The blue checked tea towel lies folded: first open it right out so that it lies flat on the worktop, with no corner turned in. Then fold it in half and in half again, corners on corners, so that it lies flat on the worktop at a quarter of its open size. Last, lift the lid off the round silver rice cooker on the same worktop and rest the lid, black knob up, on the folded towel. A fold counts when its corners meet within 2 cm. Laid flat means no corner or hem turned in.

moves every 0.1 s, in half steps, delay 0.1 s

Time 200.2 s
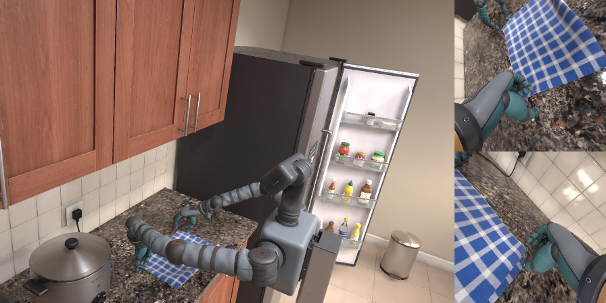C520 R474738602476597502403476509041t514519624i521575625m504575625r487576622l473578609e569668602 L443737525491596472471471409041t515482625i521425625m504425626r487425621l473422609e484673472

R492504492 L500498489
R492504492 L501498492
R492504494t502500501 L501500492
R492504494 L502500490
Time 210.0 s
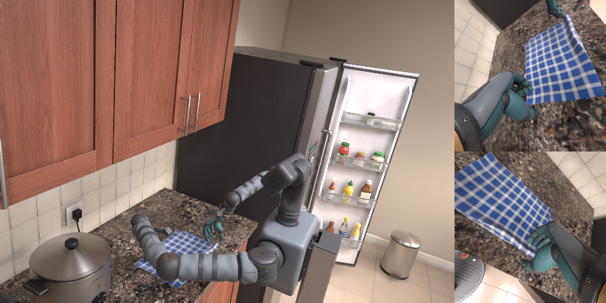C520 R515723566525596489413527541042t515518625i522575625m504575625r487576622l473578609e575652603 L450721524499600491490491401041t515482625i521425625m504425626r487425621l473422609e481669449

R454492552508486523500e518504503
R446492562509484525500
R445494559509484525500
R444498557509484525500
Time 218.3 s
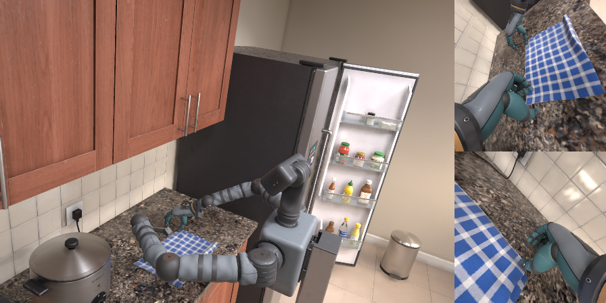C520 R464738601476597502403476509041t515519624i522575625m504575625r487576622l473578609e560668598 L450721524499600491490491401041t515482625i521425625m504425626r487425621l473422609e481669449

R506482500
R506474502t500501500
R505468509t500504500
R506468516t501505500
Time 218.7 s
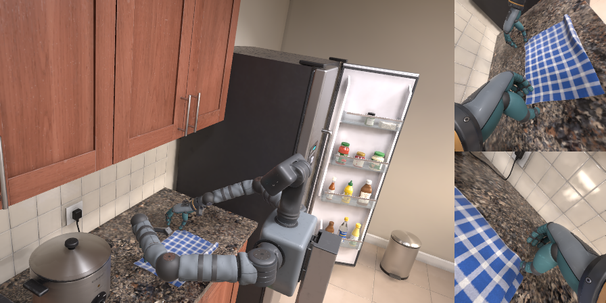C520 R465733603476597502403476509045t515515625i522575625m504575625r487576622l473578609e561664599 L450721524499600491490491401041t515482625i521425625m504425626r487425621l473422609e481669449

R504478510
R504492500
hold
hold
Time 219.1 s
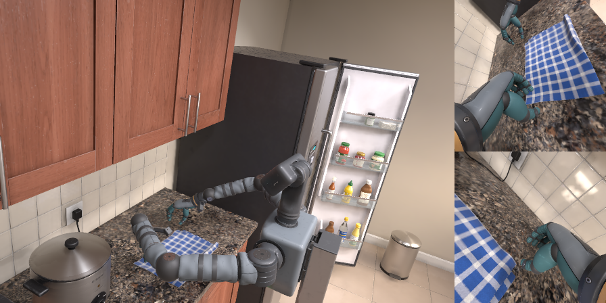C520 R465730604476597502403476509042t515518625i522575625m504575625r487576622l473578609e562663600 L450721524499600491490491401041t515482625i521425625m504425626r487425621l473422609e481669449

R514504493502490494500t500503500i499497500m500497500r500497500l500496500
R526508489504478486500t500505499i499498500m500498500r500496500
R531508487501472483500t500501500i500499500m500499500r500499500l500499500
R530508486501470483500t500504500i500498500m500499500r500498500l500499500
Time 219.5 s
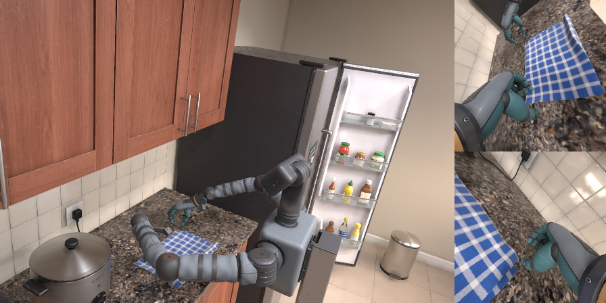C520 R468731603482598501402482499036t515522624i521573625m504573625r487573622l473574609e563664600 L450721524499600491490491401041t515482625i521425625m504425626r487425621l473422609e481669449

R530508486503470482500t501513497i500493499m500496499r500499500
R531508487503470482500t500501500i500499500m500499500
R522506488501478487500
R509502493500490496500m500501500
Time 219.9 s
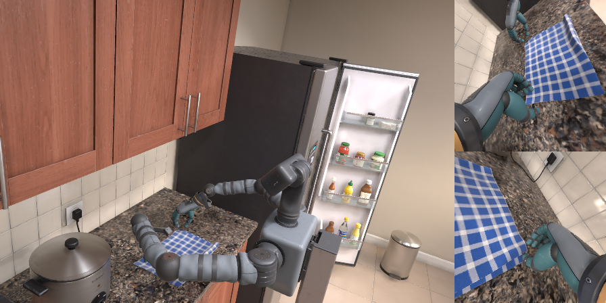C520 R475733601495600499403495477028t516527623i521569625m504571625r487572622l473574609e564667600 L450721524499600491490491401041t515482625i521425625m504425626r487425621l473422609e481669449

hold
hold
Rt500499500
hold
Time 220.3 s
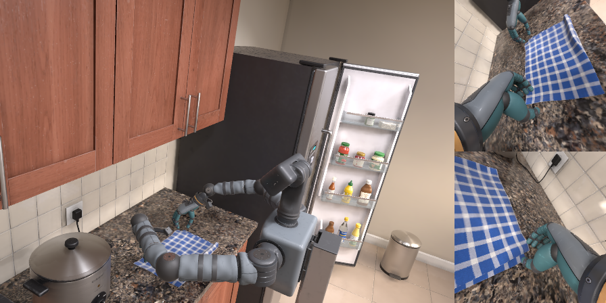C520 R475734601496600499403496475034t515523624i521571625m504572625r487572622l473574609e563668600 L450721524499600491490491401041t515482625i521425625m504425626r487425621l473422609e481669449

R503496499
hold
R501496498
hold
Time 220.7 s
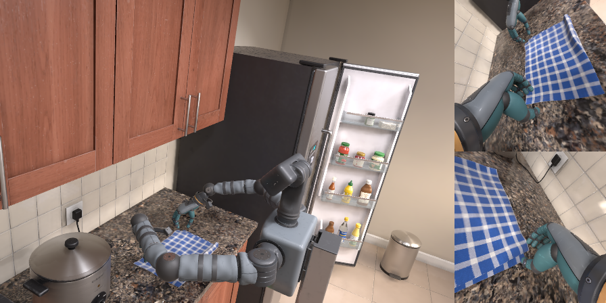C520 R475733601496600499403496475034t515522624i521571625m504572625r487572622l473574609e563668600 L450721524499600491490491401041t515482625i521425625m504425626r487425621l473422609e481669449

hold
R502512496
R500524496
R500522496
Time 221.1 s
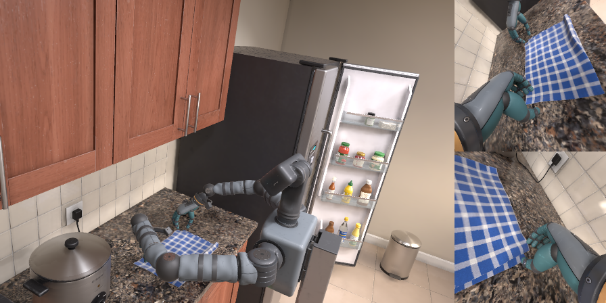C520 R475735601496600499403496475034t515522624i521571625m504572625r487572622l473574609e563669600 L450721524499600491490491401041t515482625i521425625m504425626r487425621l473422609e481669449

R502516496
R503512497
R503512497
hold
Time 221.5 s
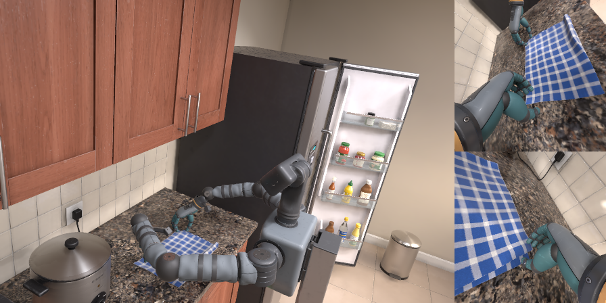C520 R475739601496600499403496475034t515522624i521571625m504572625r487572622l473574609e562671599 L450721524499600491490491401041t515482625i521425625m504425626r487425621l473422609e481669449

hold
hold
hold
Rt500502500i500498500m500498500r500497500l500497500
Rt500508500i500492500m500492500r500491500l500491500
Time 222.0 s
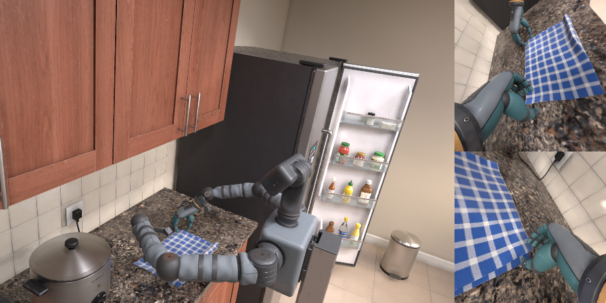C520 R475739601496600499403496475034t515522624i521571625m504571625r487571622l473573609e562672599 L450721524499600491490491401041t515482625i521425625m504425626r487425621l473422609e481669449

Rt500503500i500497500m500498500r500495500l500495500
Rt501516496i500493498m500497499r500496500l500496500
Rt503530489i499485495m500493497r500497500l500497500
Rt504538483i499480493m501489497
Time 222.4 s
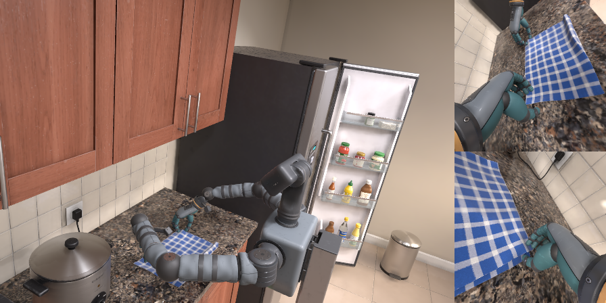C520 R475740601496600499403496475010t516538621i521561623m504565624r487565622l473566609e562672599 L450721524499600491490491401041t515482625i521425625m504425626r487425621l473422609e481669449

Rt503526487r500497500l500497500
Ri500486495m500493498r500497500l500497500
Rt502517491i500485495m500493498r500496500l500496500
Rt502516492i500485495
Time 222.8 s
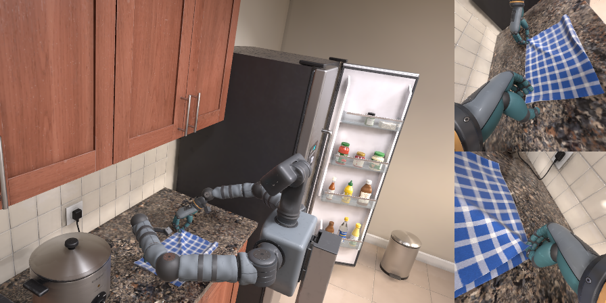C520 R475740601496600499403496475000t517549617i521559624m504558623r487560622l473562609e562672599 L450721524499600491490491401041t515482625i521425625m504425626r487425621l473422609e481669449

Rt501512495i499486495m500495499r500496500l500497500
Rt500508498i499489497m500497500l500497500
Rt499503500i499491498m500498500r500497500
Rt499499501i499493498m500499500r500498500l500497500
Rt499496502i499494498m500499500r500498500
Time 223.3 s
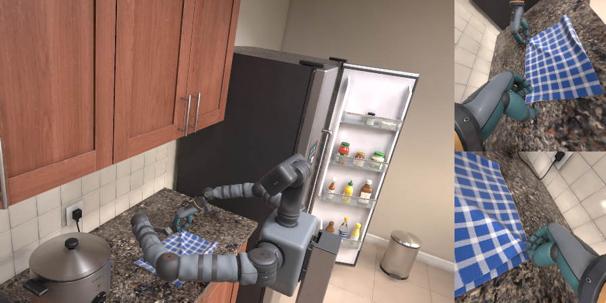C520 R475739601496600499403496475000t517549619i521559625m504558624r487556622l473558609e562672599 L450721524499600491490491401041t515482625i521425625m504425626r487425621l473422609e481669449

Rt498494503i499495499r500498500
Rt499494503i500497500m500500501
Rt500495502i500499500m500501501
Rr500499500l500499500
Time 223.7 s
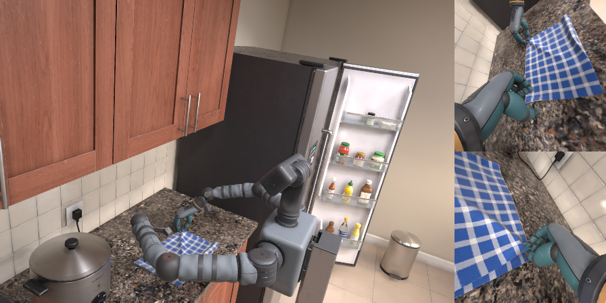C520 R475740601496600499403496475000t515542622i521557625m504557625r487554622l473556609e562672599 L450721524499600491490491401041t515482625i521425625m504425626r487425621l473422609e481669449

Rt500496501
hold
Rt500507498i500495499m500497499
Rt502520491i499488495m501494497
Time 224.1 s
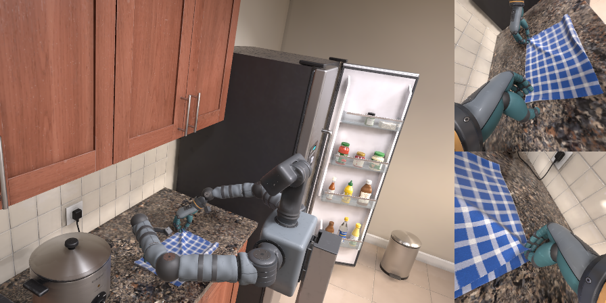C520 R475740601496600499403496475000t516541622i521556625m504558625r487553622l473556609e562672599 L450721524499600491490491401041t515482625i521425625m504425626r487425621l473422609e481669449

Rt504531483i499482492m501490496
Rt504530483i499481491l499499500
Rm500492496r500499500
Rm500491495l500498500
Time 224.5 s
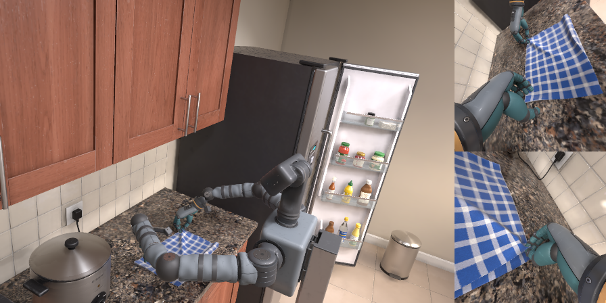C520 R475740601496600499403496475000t517547621i522555624m504555624r487553622l472555609e562672599 L450721524499600491490491401041t515482625i521425625m504425626r487425621l473422609e481669449

R502496496t503527483i498480491r500498500
R500490494500498500500m501492496
R499482491500496500500l500499500
R499476487500494500500
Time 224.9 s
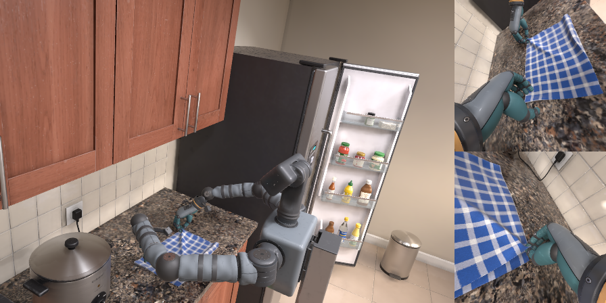C520 R475738600496600499404496473000t515548621i519556625m504554623r487551622l473553609e562671599 L450721524499600491490491401041t515482625i521425625m504425626r487425621l473422609e481669449

R500474485500494500500t505527484
R499474482500492500500m500492497
R498474473500488500500
R498474464500486500500r500499500
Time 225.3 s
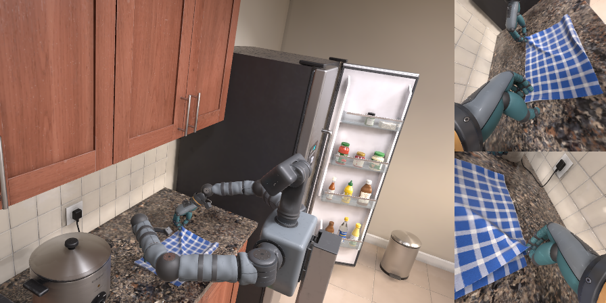C520 R474733597496600499405496468000t515548621i518556625m504554624r487551622l473553609e562669599 L450721524499600491490491401041t515482625i521425625m504425626r487425621l473422609e481669449

R495474461500484500500i501478490m501492496l500499500
R495474461502484501500t505527483e482486492
R495474459500484500500
R495474459500484500500
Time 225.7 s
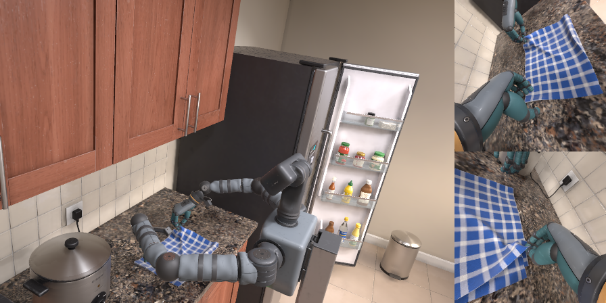C520 R472728589497600499410496457000t516548621i521556625m504553624r487550622l473552609e560667599 L450721524499600491490491401041t515482625i521425625m504425626r487425621l473422609e481669449

R497482471500488500500m501492496
R501490487500494500500
R503498497
hold
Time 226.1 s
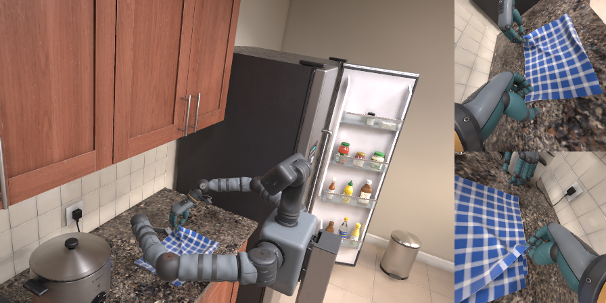C520 R471725584497600499413497451000t516548621i521556625m504553624r487550622l473552609e558665598 L450721524499600491490491401041t515482625i521425625m504425626r487425621l473422609e481669449

hold
hold
hold
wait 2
R506508511499502502500 L531498519504498500500t500495500i500503500m500504500r500503500l500503500
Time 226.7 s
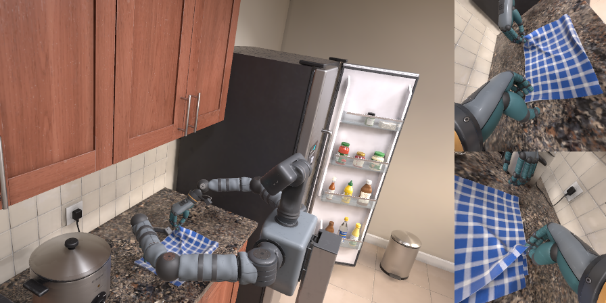C520 R471725585497600498413496451000t516548621i521556625m504553624r487550622l473552609e558665598 L450721524499600491490491401041t515482625i521425625m504425626r487425621l473422609e481669449

R510516524499504502500 L560498542509496499500t500490500i500509500m500509500r500509500l500509500
R512516529 L571500549509494499500t500487500i500512500m500512500r500512500l500512500
R512516529499502502500 L571500549509494499500t500488500i500512500m500513500r500512500l500512500
R510518528499504502500 L571500549511496500500t500495498i500503499m500502499r500506500l500506500e499502519
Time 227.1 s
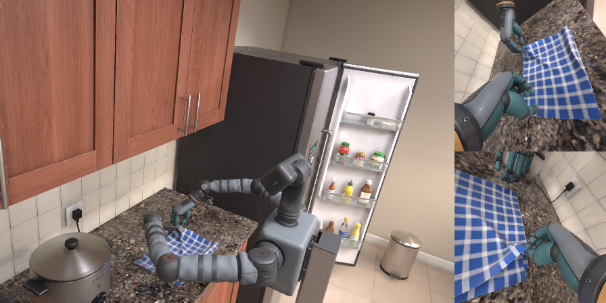C520 R473728590496600498412495452000t516548621i521556625m504553624r487550622l473552609e559667598 L462721533500600497493497400021t515471625i521435626m504435626r487435622l472433609e481670448

R508516527 L568500550511496500500t502482494i500509497m500505498r500504500l500505500e499496519
R509516525500504500500 L566500549509496499500t500498500i500503500m500502500
R510518522500504500500 L566502549509496499500t501491498i500506499m500505499
R508514518 L558506552507496499500t502483492i500510496m500507497
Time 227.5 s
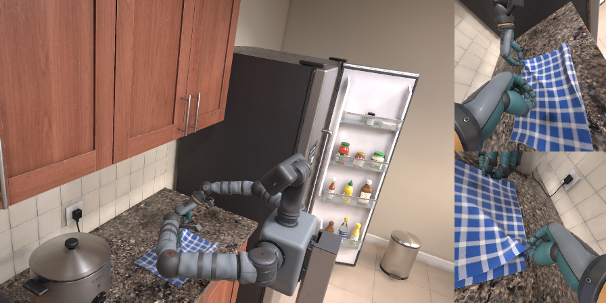C520 R475732596496600497411495455000t516548621i521556625m504553624r487550622l473552609e560671598 L477722545500600504496504400003t516460623i521443624m504441625r487440622l472439609e481669452

R505514513 L551512554505494498500t500502500i500499500m500501500
R505516509 L546516556504494500500t500495498i500503499m500501500
R505516509 L546518556504496502500t499510504i500497502m500496502
R505514504 L546516556504496500500t500504502i500498501m500499501
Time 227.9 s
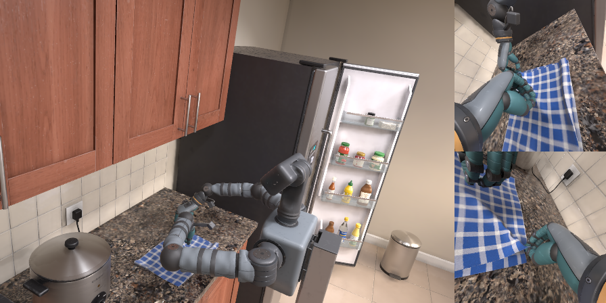C520 R476737600495600498411495455000t516548621i521556625m504553624r487550622l473552609e560674598 L489725559500600508500508400000t516457621i521444624m504443624r487440622l472439609e482672465

R503512499 L547516554504496500500t499508503i500497501m500498501
R502510496 L545516553504496502500e518510560
R502510496 L542514550504496502500
R502506496 L526506530
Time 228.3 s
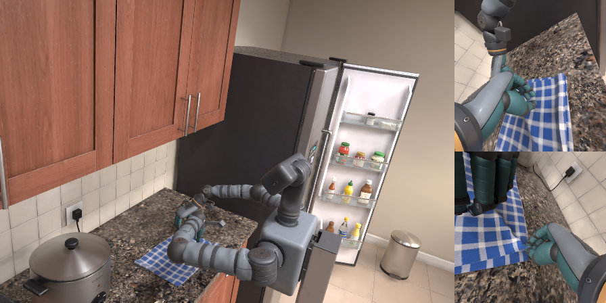C520 R476739601495600497411494455000t516548621i521556625m504553624r487550622l473552609e559675597 L498729572499599510503510401008t515464624i521441625m504442625r487440622l472439609e486675478

L510502508
hold
hold
L502500496
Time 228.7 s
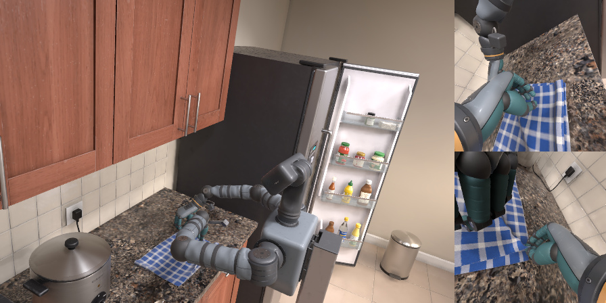C520 R475739601495600497411494455000t516548621i521555625m504553624r487550622l473552609e559675597 L500729573499599510504510401008t515464624i521441625m504442625r487440622l472439609e487675479

hold
L504510502498498499500
L506526511492498499500
L506536516492500499500
